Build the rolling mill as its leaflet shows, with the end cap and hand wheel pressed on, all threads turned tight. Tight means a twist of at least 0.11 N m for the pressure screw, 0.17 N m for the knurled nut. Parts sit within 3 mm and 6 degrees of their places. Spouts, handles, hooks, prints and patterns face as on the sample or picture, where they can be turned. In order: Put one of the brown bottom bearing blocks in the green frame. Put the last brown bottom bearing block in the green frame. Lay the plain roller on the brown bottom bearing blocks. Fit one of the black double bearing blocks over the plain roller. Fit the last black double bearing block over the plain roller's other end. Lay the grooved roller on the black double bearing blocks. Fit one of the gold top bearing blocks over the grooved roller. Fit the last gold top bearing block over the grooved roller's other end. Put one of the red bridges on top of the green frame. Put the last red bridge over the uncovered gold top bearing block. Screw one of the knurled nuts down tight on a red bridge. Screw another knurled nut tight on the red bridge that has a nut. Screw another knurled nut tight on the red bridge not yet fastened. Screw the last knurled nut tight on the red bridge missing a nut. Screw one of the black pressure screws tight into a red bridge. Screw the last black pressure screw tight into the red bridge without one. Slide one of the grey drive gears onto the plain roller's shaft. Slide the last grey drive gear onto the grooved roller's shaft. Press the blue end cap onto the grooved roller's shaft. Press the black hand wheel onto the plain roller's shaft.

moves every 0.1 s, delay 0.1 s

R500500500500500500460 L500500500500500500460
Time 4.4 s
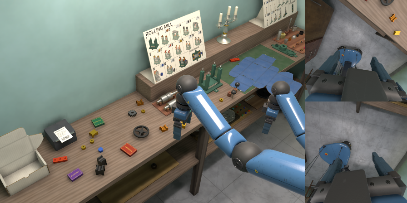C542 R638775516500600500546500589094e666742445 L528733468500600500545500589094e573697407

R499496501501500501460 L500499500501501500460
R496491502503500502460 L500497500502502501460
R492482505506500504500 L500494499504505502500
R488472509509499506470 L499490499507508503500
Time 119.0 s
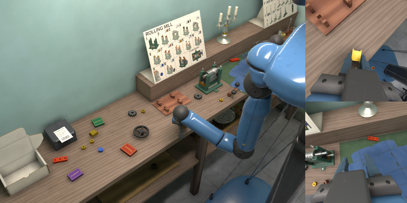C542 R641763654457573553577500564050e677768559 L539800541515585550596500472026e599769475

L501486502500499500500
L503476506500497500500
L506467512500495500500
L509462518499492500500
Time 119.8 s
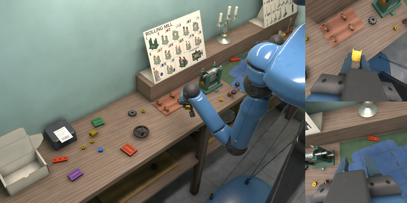C542 R641763654457573553577500564050e677768559 L545774554503587550600500493026e592769480

L514461531506487503500
L514465532507486503500
L516472535506486501500
L518481539503487499500
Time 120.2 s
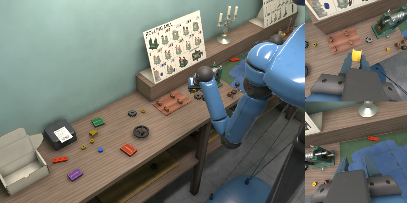C542 R641763654457573553577500564050e677768559 L551758569488583555599504514026e588768488

L520490542500487497500
L523497544497487496500
L524502544496487496500
L523505544496486497500
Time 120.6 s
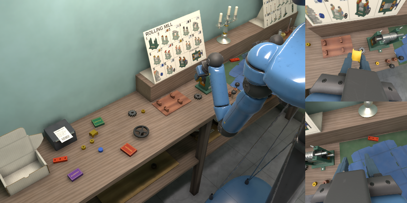C542 R641763654457573553577500564050e677768559 L561755588481584550594501534026e587765504

L523506544497486498500
L523508544499487500500
L521509542501487501500
L519508538502488500500
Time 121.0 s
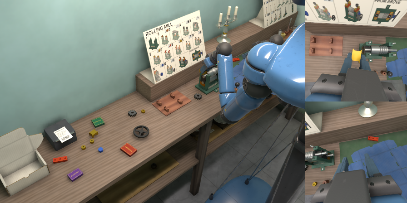C542 R641763654457573553577500564050e677768559 L571758608472586542584501554026e591758519

L515506530502491500500
L509504519501495500500
L504503510501497500500
hold
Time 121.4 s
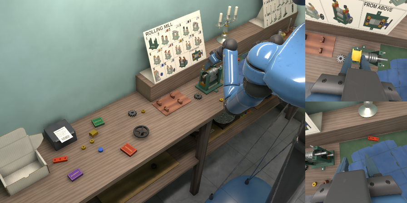C542 R641763654457573553577500564050e677768559 L577761620467585540577500564026e596753528

hold
hold
L500499500
L500501500
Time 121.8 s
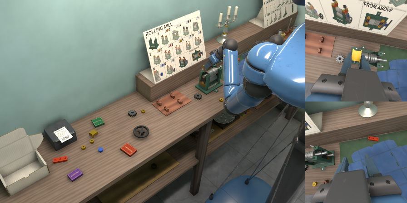C542 R641763654457573553577500564050e677768559 L577761620467585540577500564026e596753528

L499503500
L499507499
L499512499
L500515499
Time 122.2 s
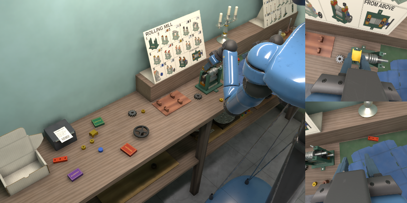C542 R641763654457573553577500564050e677768559 L577764620466585540577500564026e596754528

L500514500
L500512500
L500510500
L500509499
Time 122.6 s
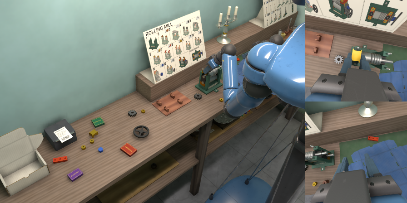C542 R641763654457573553577500564050e677768559 L577770620467585540577500564026e596755525

L500508499
L500506499
L500504499
L500502499
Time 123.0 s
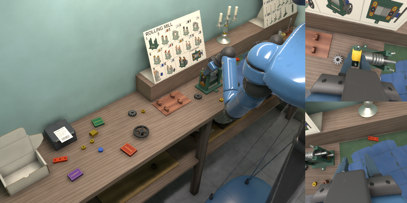C542 R641763654457573553577500564050e677768559 L577773620467585540577500564026e596756523

hold
hold
L500500499500500500514
hold
hold
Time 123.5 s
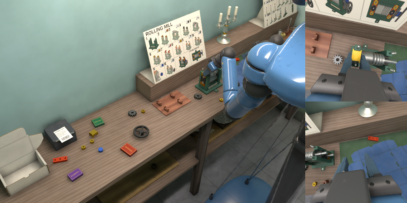C542 R641763654457573553577500564050e677768559 L577774620467585541577500564026e596756523

hold
hold
hold
L500499500
R496498498499498499500 L500496501
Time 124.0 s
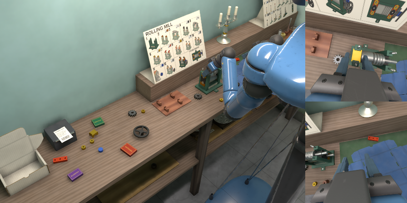C542 R641763654457573553577500564050e677768559 L576774620467585540577500564040e596756523

R491496495499496498500 L500491500
R484492491499492496500 L497486497500499500500
R477489487499488494500 L493483492500497499500
R471489484498485492500 L485486485499493497500
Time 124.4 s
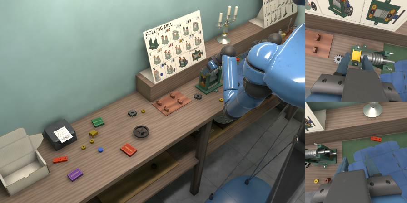C542 R637762652456575549573498569050e676767562 L576770619466585540577500564040e596756524

R468492482498483492500 L476494477498489495500
R467495482498483493500 L468505470498486494500
R466497481498482493500 L464512465498483494500
R465498480500482494500 L463514463498482494500
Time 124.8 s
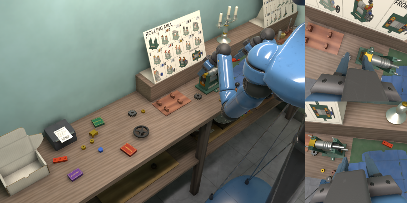C542 R623758644455582536553493584050e670765569 L566768610467588533566496575040e592757522

R465500481501482496500 L463515463498482494500
R465500481502482497500 L463515463498482495500
R465499481503481498500 L463514463498482495500
R465500481503481499500 L463514463498482496500
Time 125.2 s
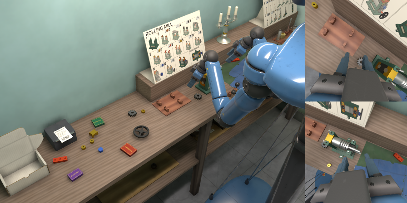C542 R607758636453585524527488596050e664763572 L550774593467592522542494591040e586761514

R465500481502482499500 L463515463498482497500
R465499481501481499500 L463515463498482497500
R465499481501481499500 L464514463497482497500
R465500481500481499500 L464514464497482498500
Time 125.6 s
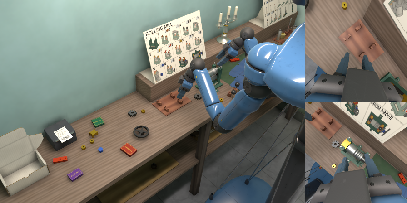C542 R591758627449585512498485599050e657762573 L533781577469594510515494599040e582763507

R466501481499481500500 L464514464497482499500
R469505482498482499500 L467513466497483499500
R472510483497482498500 L472511471498485499500
R477516484496482497500 L480507480499490500500
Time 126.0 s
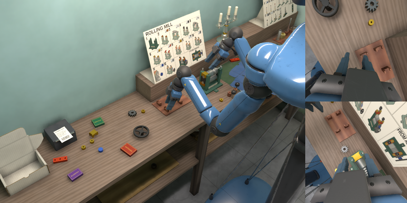C542 R576759619450586497469486594050e649758576 L517787561471596498487498599040e577763503

R480521485494483497500 L487504488499494501500
R481523486493484497500 L494502494499497501500
R481524487494483498500
R482523488495484499500 L501499500500500500500
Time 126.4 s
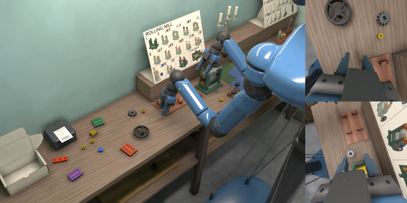C542 R566768612458587476445496583050e643755578 L511790554471595493476500597040e575763501

R484520489496487501500
R488514492498490502500
R493508495499494502500
R497504498
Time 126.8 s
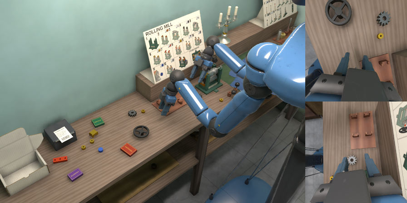C542 R559777607464585463428500570050e638751580 L511790554471595493476500597040e575763501

hold
R500500500500500500500
hold
B500501500
B500504500
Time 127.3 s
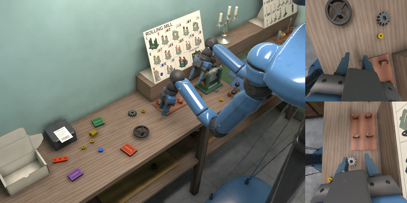C542 R558778607464585461427500568050e638751580 L511790554471595493476500597040e575763501

B501509500
R500499499 B501516500
B502523501
B502530501
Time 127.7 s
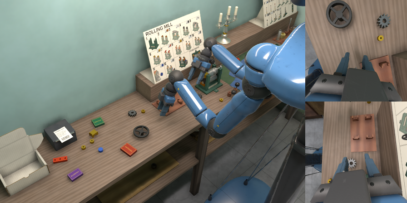C542 R556778605464585461427500568050e635751578 L508789553471595493476500597040e572763499

B502535501
B502540500
B503545500
B504549500
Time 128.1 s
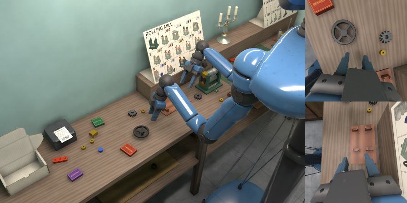C542 R543778596464585461427500568050e622751569 L495790543471595493476500597040e560763490

B504553501
B504557501
B504560501
L499500499 B504562501
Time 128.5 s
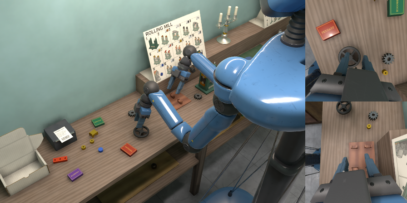C542 R523778582464585461427500568050e603751555 L476789529471595493476500597040e541763476

B504563501
B504564501
B504564501
B504563501
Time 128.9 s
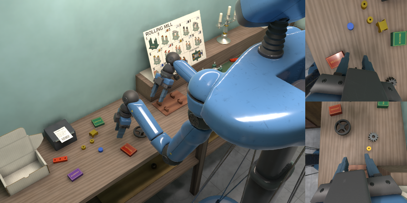C542 R500778565464585461426500568050e579751539 L453790512471595493476500597040e517763460

B504562501
B504561501
B504558501
B504555500
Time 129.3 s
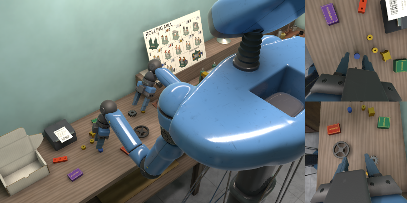C542 R476778548464585461426500568050e556751522 L430790495471595493475500597040e495763443

B503551500
B503547501
B503541501
B503536501
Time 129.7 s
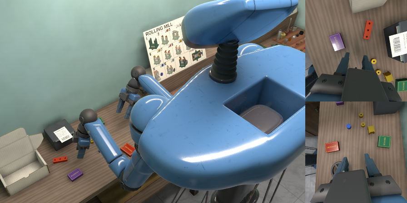C542 R457778534465585461426500567050e538751508 L410790481471596493475500597040e476763429

B502531500
B501525500
B501519500
B501513501
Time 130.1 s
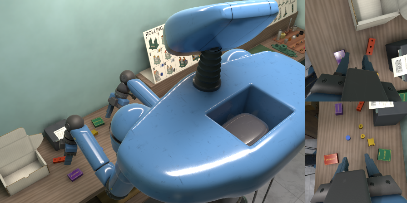C542 R446778526465585461426500567050e526751500 L399790473471596493475500597040e464763421

hold
R501500501
hold
hold
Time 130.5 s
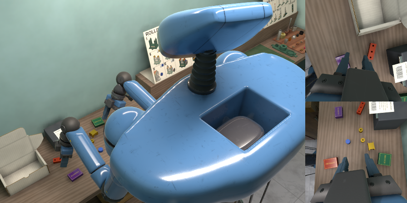C542 R443778523465585461426500567050e523751498 L396790470471596493475500597040e462763418

hold
hold
hold
hold
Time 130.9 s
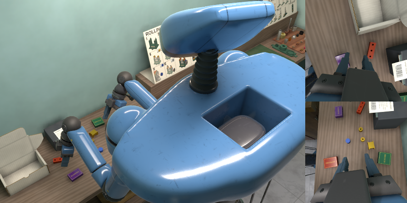C542 R443778524464585461426500567050e523751498 L397790471471595493475500597040e462763419

hold
L498500504
L495502508
L490503514
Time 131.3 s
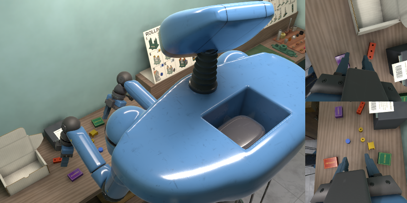C542 R443778524464585461426500567050e523751498 L396790471471595493475500597040e461763419

L486504520
L485505522
L486505521
L489504516500500500500
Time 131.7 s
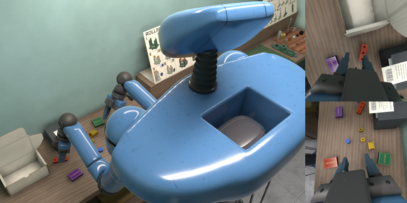C542 R443778524465585461426500567050e523751498 L391792479471595492475500597040e457760425

L493502510
L497500504
hold
hold
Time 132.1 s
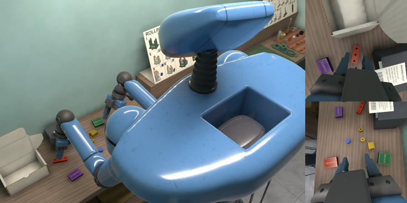C542 R443778524464585461426500567050e523751498 L387793484471596492475500597040e453757429

L500503500
L500508500
L500513500
L500517499
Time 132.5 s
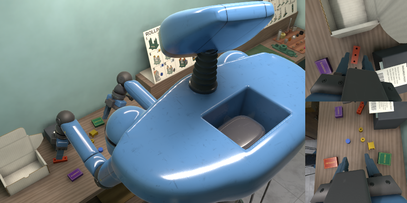C542 R443778524464585461426500567050e523751498 L387795484471595492475500597040e454757429

L500518499
L501515500
L501510500
L500505500
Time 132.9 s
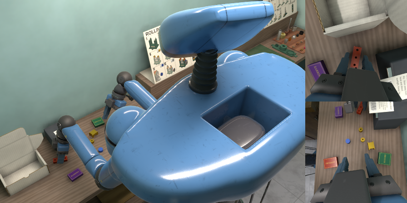C542 R443778524464585461426500567050e523751498 L387802484471596492475500597040e454758428

L500502500
L500500500
hold
hold
L500499500500501500460
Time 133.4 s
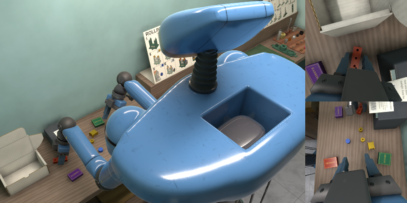C542 R443778524464585461426500567050e523751498 L387804484471596492475500597040e455758428

hold
hold
hold
hold
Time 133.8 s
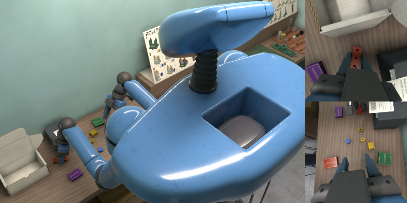C542 R443778524464585461426500567050e523751498 L387804484471596493476500597026e455758428

hold
R497501500 L500498500
R492504501 L500494500
R484509503 L500489500
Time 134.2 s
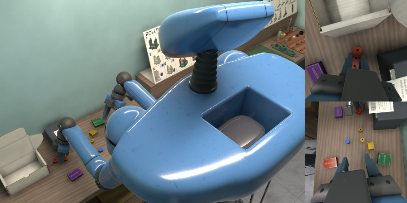C542 R442779524464585461426500567050e523751498 L387803484471596493476500597023e455758428

R474515505 L500484500
R468519506 L500483500
R466520507 L500486500
R471517506 L500490499
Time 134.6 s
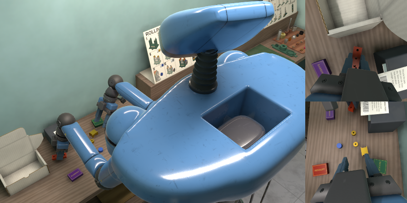C542 R430786526465585460426501567050e516745501 L387797484471596493476500597023e454757428

R480511504
R490505502
R497501500
hold
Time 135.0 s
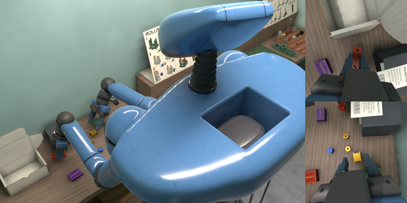C542 R423790528465585461426500567050e508737504 L387795484471596493476500597023e454757429

R500499500
hold
hold
R500503500
R500507500501500500500
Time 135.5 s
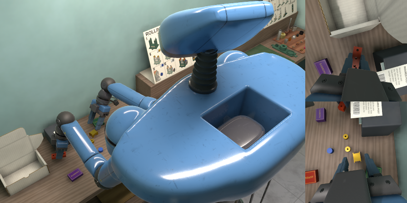C542 R422790528464585461426500567050e508737504 L387795484471596493476500597023e454757429

R500513500
R500517500
R500516500500500499500
R500514500
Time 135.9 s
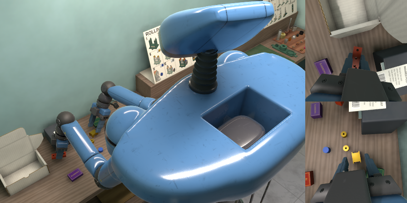C542 R422797528465585461426500567050e508736504 L387795484471596493476500597023e454757429

R500510500
R501505500
L501499500
hold
